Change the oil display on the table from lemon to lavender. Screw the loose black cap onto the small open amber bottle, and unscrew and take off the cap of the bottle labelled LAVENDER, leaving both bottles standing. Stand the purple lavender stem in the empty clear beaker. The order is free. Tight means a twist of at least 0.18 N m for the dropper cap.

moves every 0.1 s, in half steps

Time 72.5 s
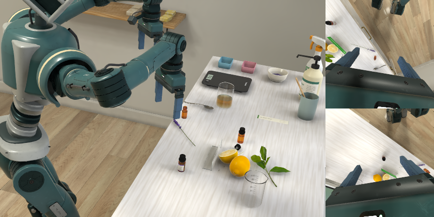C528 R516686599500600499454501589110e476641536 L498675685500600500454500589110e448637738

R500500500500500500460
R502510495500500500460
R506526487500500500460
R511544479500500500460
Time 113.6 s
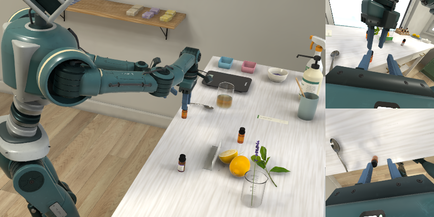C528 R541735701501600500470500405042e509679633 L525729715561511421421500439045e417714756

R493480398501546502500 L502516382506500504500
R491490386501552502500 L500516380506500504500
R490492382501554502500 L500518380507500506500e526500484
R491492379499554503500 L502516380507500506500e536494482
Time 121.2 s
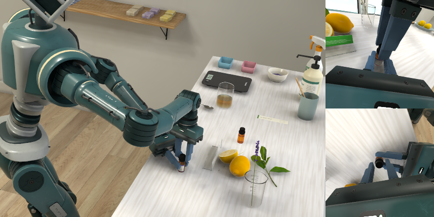C528 R534738610500600500423500563032e496675547 L535745609558531424420500439024e456704703

R500500500500520500500
R500500500500540500500
R500500500500566500500
R500500500500586500500
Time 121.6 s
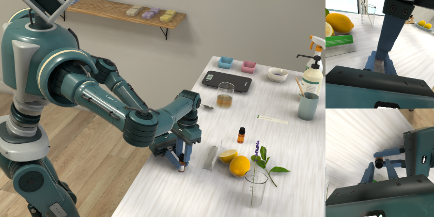C528 R534738610500600500452500588032e496675547 L535745609558531424420500439024e456704703

R500500500500594500500
R500500500500594500500
R500500500501594502500
R500500500503594501500
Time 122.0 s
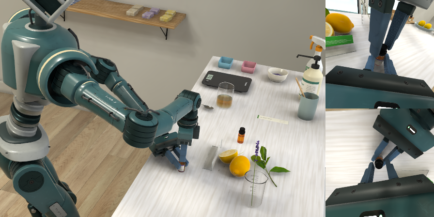C528 R534738610500600500521500598032e496676547 L535745609558531424420500439024e456704703

R500500500500594500500
R499500498500594500500
R500500500500596500500
R500500500500596500500
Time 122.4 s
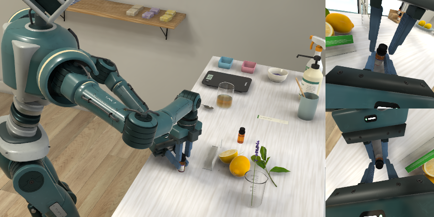C528 R534738610500600500580500560032e496676546 L535745609558531424420500439024e456704704

R500500500500596500500e499496498
R500500500500596500500
R500500500500596500500
R500502500501592502500
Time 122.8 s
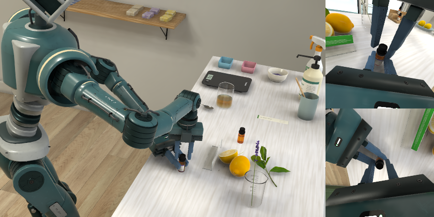C528 R534738610500600500600500493032e496676546 L535745609558531424420500439024e456704703

R500500500500574500500
R500498500500554500500
R500500500500528500500
R500500500500510500500
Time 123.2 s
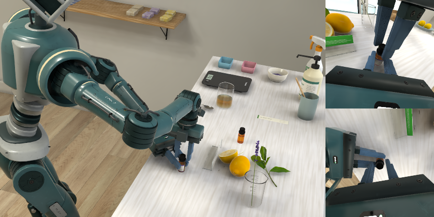C528 R534738610500600500592500460032e496677546 L535745609558531424420500439024e456704703

hold
hold
R500500500500498500467
hold
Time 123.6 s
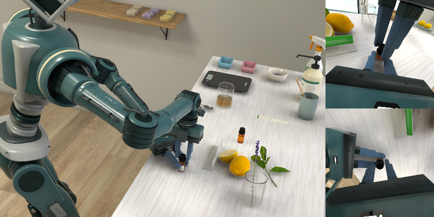C528 R534738610500600500592500460025e496677546 L535745609558531424420500439024e456704703

hold
hold
R500500500500496500500
R500500500500478500500
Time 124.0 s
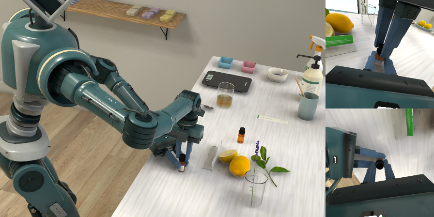C528 R534738610500600500593500463023e496677546 L535745609558531424421500439024e456704703

R500500500500454500500
R500500500500428500500
R500498500500410500500
R500498500500404500500
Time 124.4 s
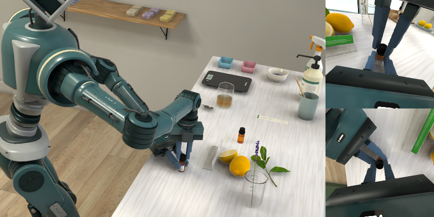C528 R534738610500600500599500510022e496677546 L535745609558531425421500439024e456704703

R500500500500402500500e503492501
R501500502501400497500
R501500502501400497500
R500500500500400500500
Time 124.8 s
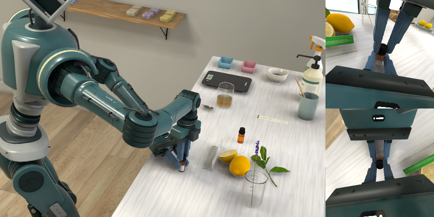C528 R533738610500600500559500581019e496676546 L535745609558531425421501439024e456704704

R502500499500400500500
R503500501500400500500
R501498502501400497500
R501498502501400497500
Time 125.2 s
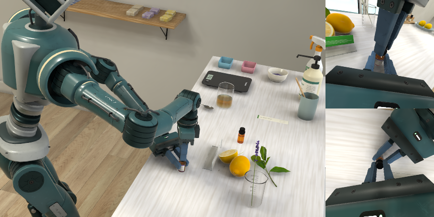C528 R533738610500600500487500599019e496676546 L536745609558531425421500439024e456704704

R501498502502402499500
R501496502500412500500
R501496502500428500500
R501492502502458499500
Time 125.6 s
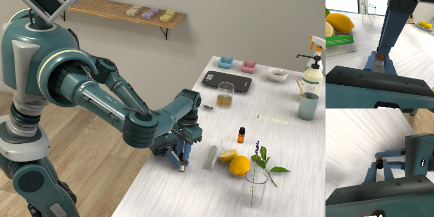C528 R533737610500600499434500575019e496676546 L535745609558531425421500439024e456704704

R501492502502482499500
R501494502
hold
hold
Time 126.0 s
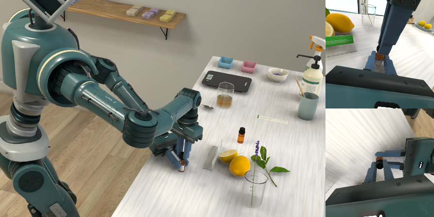C528 R534736610500600500431500572019e496676546 L535745609558531424421500439024e456704704

R501498502
hold
R501492502
R501484502
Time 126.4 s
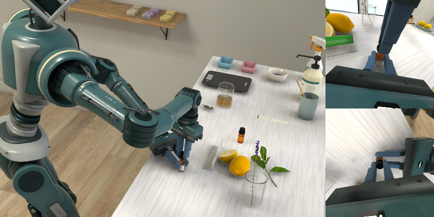C528 R534735610500600500431500572019e496675546 L535745609558531424421500439024e456704704

R501480502
R501482502e499490498
R499490498e499492498
Re499494498
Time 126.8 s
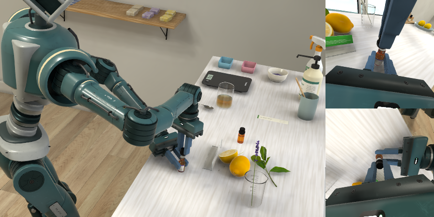C528 R533732610500600500431500573019e496674546 L535745609558531424420500439024e455704703

hold
hold
R500498489 L501500502500500500523
R499498475
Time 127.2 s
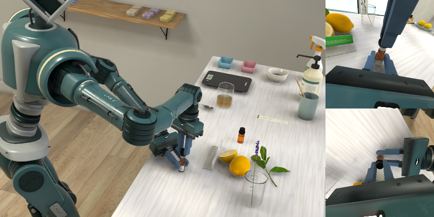C528 R534732609500600500431500573019e495673545 L535745609558531424420500439031e456704703

R499508453
R499520441 L498500501
R497542452 L491496510
R498560473 L481492524
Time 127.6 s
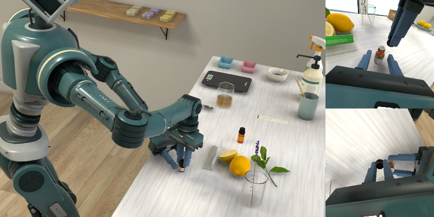C528 R533739599500600500431499573019e489672540 L534744611558531424421500439047e456702705

R501562491 L466486547
R499550498 L451480563
R498534501 L445472570
R500518500 L448468567500500500500
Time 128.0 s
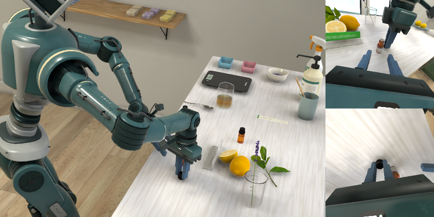C528 R533748598500600500431500573019e489674540 L524739624558531425421500439047e459688721

R500506500 L463474548
R500502500 L476484528
L487492511
hold
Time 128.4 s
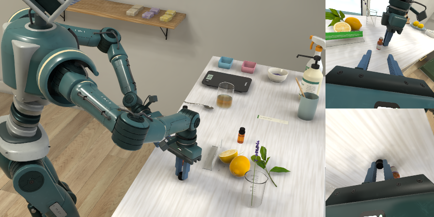C528 R533749598500600500431500573019e490674540 L519736630558531425421500439047e458681729

hold
L502500499
R500502500500500500519
hold
